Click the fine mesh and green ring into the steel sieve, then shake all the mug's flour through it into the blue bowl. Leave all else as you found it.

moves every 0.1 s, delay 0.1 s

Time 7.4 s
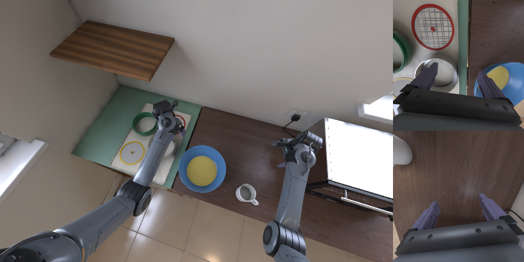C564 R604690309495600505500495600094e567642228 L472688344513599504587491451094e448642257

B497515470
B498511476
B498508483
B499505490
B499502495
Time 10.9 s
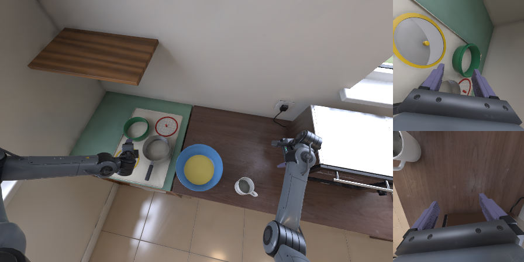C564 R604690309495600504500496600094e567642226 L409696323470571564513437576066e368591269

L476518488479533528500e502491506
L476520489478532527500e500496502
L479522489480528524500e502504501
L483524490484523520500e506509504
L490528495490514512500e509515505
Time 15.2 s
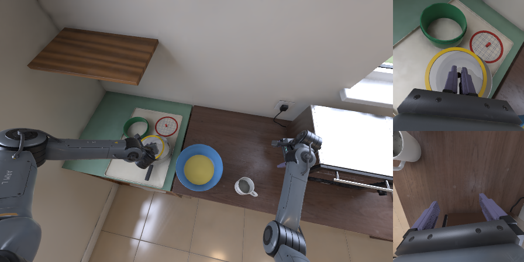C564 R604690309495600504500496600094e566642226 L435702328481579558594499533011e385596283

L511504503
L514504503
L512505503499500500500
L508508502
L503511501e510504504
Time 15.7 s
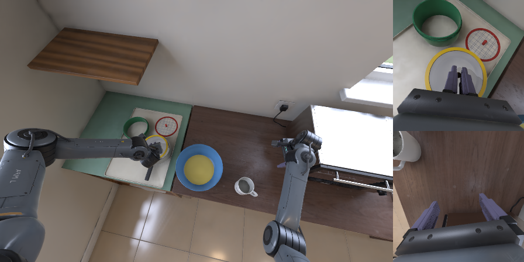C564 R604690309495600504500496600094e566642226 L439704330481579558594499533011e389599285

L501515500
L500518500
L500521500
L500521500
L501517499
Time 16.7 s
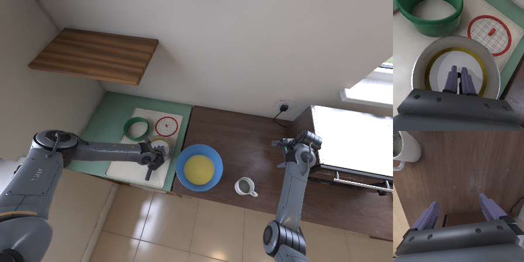C564 R604690309495600504500496600094e567642226 L441718330480579558594500533011e397605287

L500502499500500500517
hold
hold
hold
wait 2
L499492500
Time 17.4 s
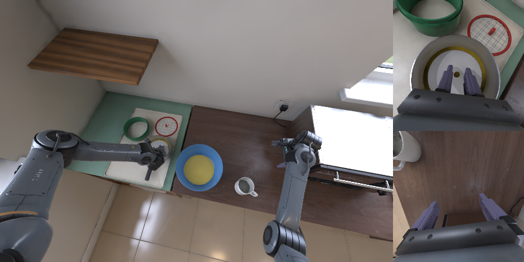C564 R604690309495600504500496600094e566642226 L441719330480579558594500533028e397605287

L499476500
L496466501499499499500
L492465503498497498500
L481471507495491494511e477483493
L467479512490484489500
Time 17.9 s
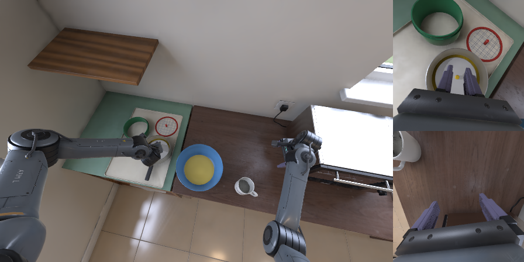C564 R604690309495600504500496600094e567642226 L439704331481581555593498536028e389600285

L455486516486479486520
L451492517485477485500
L452498517486477485524
L453503517486477485500
L455508516485478485500
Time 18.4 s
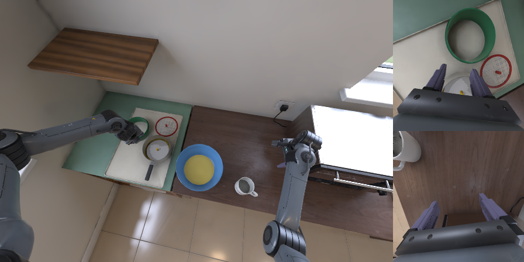C564 R604690309495600504500495600094e567642226 L414699339488596526568489572056e377591279

L458513515486480486500
L470518511488484491500
L485524505491492497500
L496525502494497500500
L499520500497499501500
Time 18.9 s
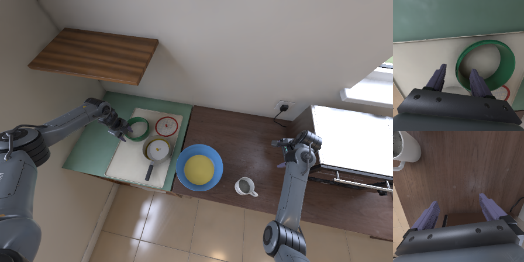C564 R604690309495600504500496600094e567642226 L397709345501600502544498590056e384596283

L499512501
hold
L500501500
hold
hold
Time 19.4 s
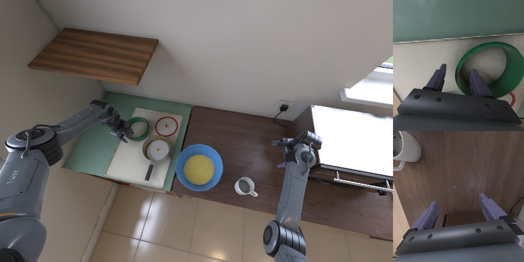C564 R604690309495600504500496600094e567642226 L397713345501600500543499590056e390600286

L500500500500500501460
L500500500500500500460
L500500500500500500460
L499500500500500500460
L500500500500500500462
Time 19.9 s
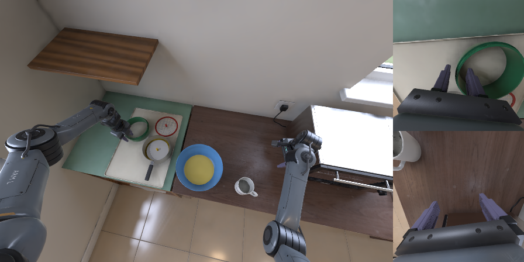C564 R604690309495600504500496600094e567642226 L397713345500600500543500590038e390600286

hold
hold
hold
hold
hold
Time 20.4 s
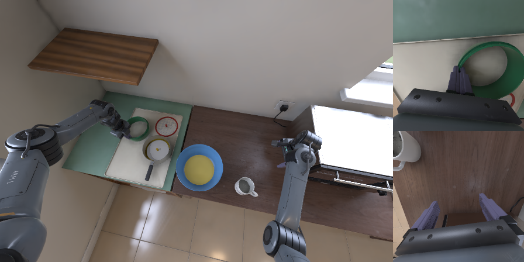C564 R604690309495600504500496600094e567642226 L397713345500600500543500590003e390600286

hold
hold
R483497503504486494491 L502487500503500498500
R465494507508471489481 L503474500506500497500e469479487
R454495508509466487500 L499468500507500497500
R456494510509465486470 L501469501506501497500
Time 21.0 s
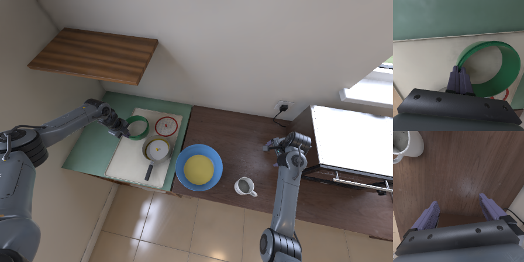C564 R594689311504599512471489595094e564645221 L398706345502600506543494590006e384596283

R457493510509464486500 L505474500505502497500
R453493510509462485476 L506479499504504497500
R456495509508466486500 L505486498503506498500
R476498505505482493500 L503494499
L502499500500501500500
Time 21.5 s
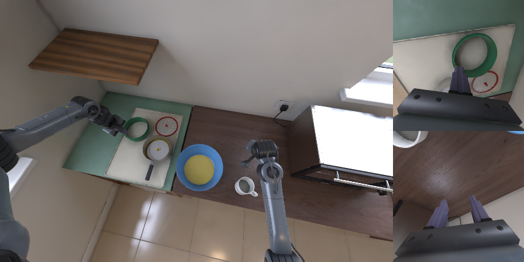C564 R570685316515593534417493555051e566648209 L400694345507599514549484586000e373588276

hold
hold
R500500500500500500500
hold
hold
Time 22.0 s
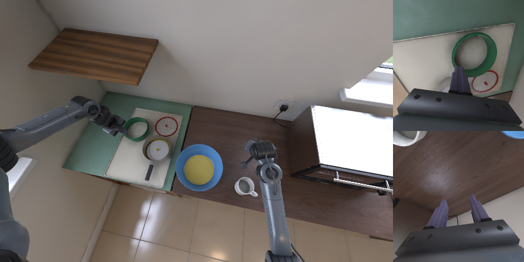C564 R570685316515592535417492555051e566649208 L400694345507599514549485586000e373588276

R500500500 L498504500498499501516
L496509500496498502532
L496510500495498503500
L496510499495498503540
L496510500495497502540
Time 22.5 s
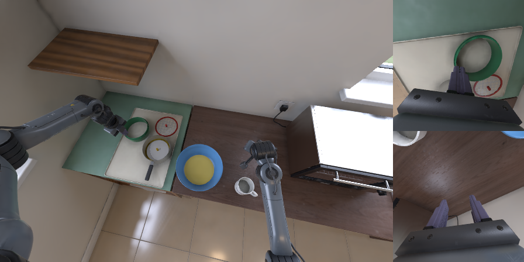C564 R570685316515592535417492555051e567649208 L398698345504600508547491588009e376590279

L496511499495497502540
L497514499496498502500
L498517500497499502500
L499521500
L500522500
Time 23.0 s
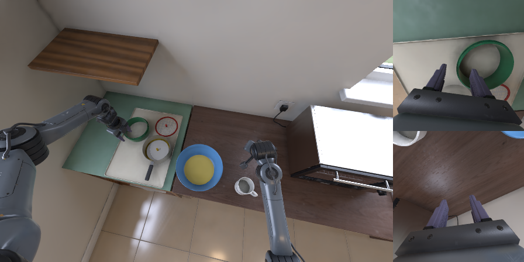C564 R570685316515592535417492555051e567649208 L397705344500600500544499590056e384594284

L500519499
L500513500
L499507501
L499502500
hold
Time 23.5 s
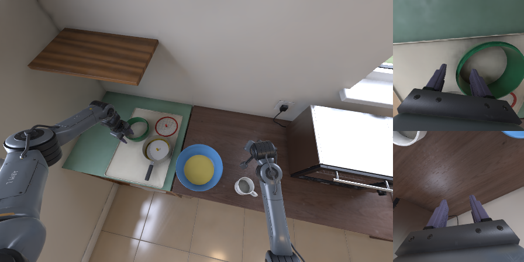C564 R570685316515592535417492555051e567649208 L397714345500600500544500590056e390600285

hold
L500500500500500500460
L500500500500500500460
L500500500500500500460
hold
L500500500500500500460
L500500500500500500467
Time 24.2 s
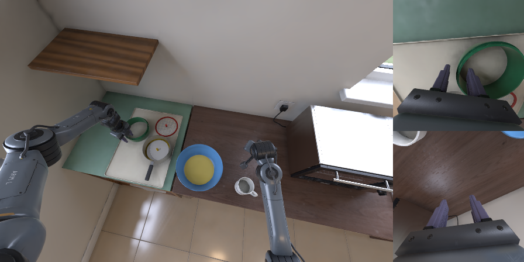C564 R570685316515592535417492555051e567649208 L397714344500600500544500590033e390600285

hold
hold
hold
hold
hold
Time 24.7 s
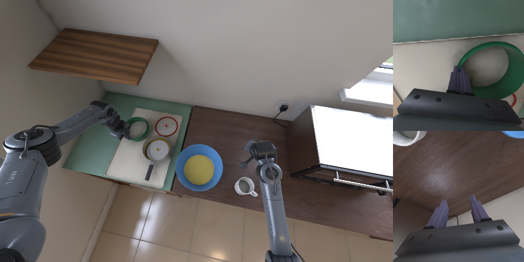C564 R570685316515592535417492555051e567649208 L397713344500600500544500590003e390600285

hold
R484500504503488494494 L501485501503500498500
R467499508506475489488 L502469501507500497500
R458499508506471487500 L501462501508500496500
R457499508507470486479 L504465500507502496500
